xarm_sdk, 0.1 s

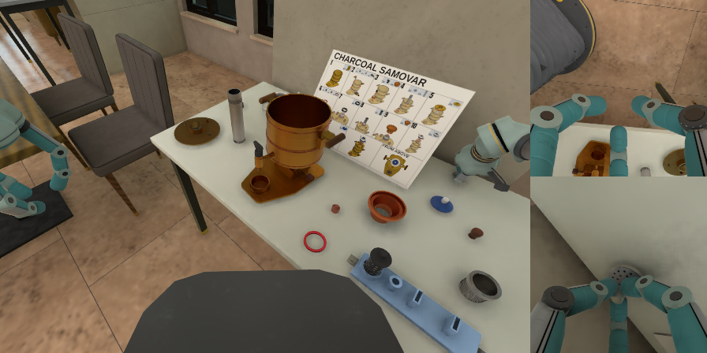R 601 -633 26, 34 -38 -86, 37 90 -25, 7, tips 0 -10 146, 10 6 146, -11 6 146. L 313 307 311, 0 0 -100, 14 99 0, 29, tips 0 23 146, 19 -11 146, -20 -11 147. Base. Camera 104 -2 566, 67 -1 -74, -2 -100 0
right.set_servo_cartesian([601.2, -633.0, 26.4, -163.7, 26.6, 165.2])
right.set_gripper_position(40)
right.move_thumb(0.0, -10.2, 145.8)
right.move_index(9.9, 5.6, 145.9)
right.move_middle(-10.8, 6.2, 146.0)
left.set_servo_cartesian([313.1, 307.5, 311.0, 179.8, -0.1, 172.0])
left.set_gripper_position(175)
left.move_thumb(0.0, 23.0, 146.4)
left.move_index(19.2, -11.2, 146.3)
left.move_middle(-19.6, -11.4, 146.7)
base.move(0.0, 0.0, 0.0)

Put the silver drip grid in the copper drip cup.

right.set_servo_cartesian([601.4, -633.1, 32.0, -163.7, 26.6, 165.2])
right.set_gripper_position(0)
right.move_thumb(0.0, -2.6, 142.0)
right.move_index(0.3, 0.2, 140.1)
right.move_middle(-0.9, 0.8, 140.6)
left.set_servo_cartesian([313.1, 307.6, 311.0, 179.8, -0.1, 172.0])
left.set_gripper_position(178)
left.move_thumb(0.0, 22.9, 146.4)
left.move_index(19.3, -11.4, 146.3)
left.move_middle(-19.9, -11.5, 146.8)
base.move(0.0, 0.1, 0.0)
